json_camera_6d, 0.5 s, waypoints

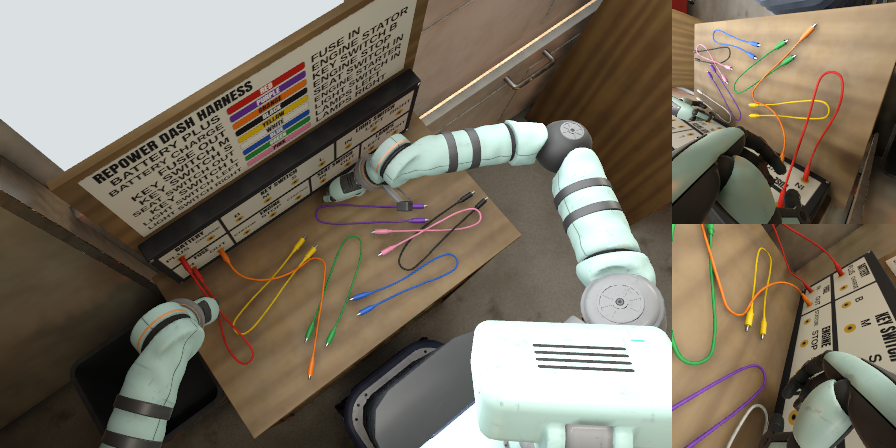R 18 -61 1079, 2 5 100, -97 26 1, 11, tips 14 23 90, 15 56 91, 5 37 62. L -255 145 888, -63 3 77, -75 23 -62, 10, tips 15 -23 90, 15 -56 91, 5 -36 62. Base. Camera 1075, 0 -31 -95
{"right": {"position": [0.018, -0.061, 1.079], "rotation": [0.255, 0.965, -0.059, -0.967, 0.256, 0.009], "gripper": 0.011, "thumb": [0.014, 0.023, 0.090], "index": [0.015, 0.056, 0.091], "middle": [0.005, 0.037, 0.062]}, "left": {"position": [-0.255, 0.145, 0.888], "rotation": [0.196, 0.974, 0.117, -0.750, 0.225, -0.622], "gripper": 0.010, "thumb": [0.015, -0.023, 0.090], "index": [0.015, -0.056, 0.091], "middle": [0.005, -0.036, 0.062]}, "base": [0.000, 0.000, 0.000]}

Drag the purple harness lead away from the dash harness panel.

{"right": {"position": [-0.043, -0.027, 1.119], "rotation": [0.094, 0.986, -0.136, -0.995, 0.092, -0.025], "gripper": 0.010, "thumb": [0.014, 0.023, 0.090], "index": [0.015, 0.056, 0.091], "middle": [0.005, 0.037, 0.063]}, "left": {"position": [-0.289, 0.219, 0.886], "rotation": [0.112, 0.987, 0.114, -0.806, 0.158, -0.570], "gripper": 0.010, "thumb": [0.015, -0.023, 0.090], "index": [0.015, -0.056, 0.092], "middle": [0.005, -0.036, 0.062]}, "base": [0.000, 0.000, 0.000]}
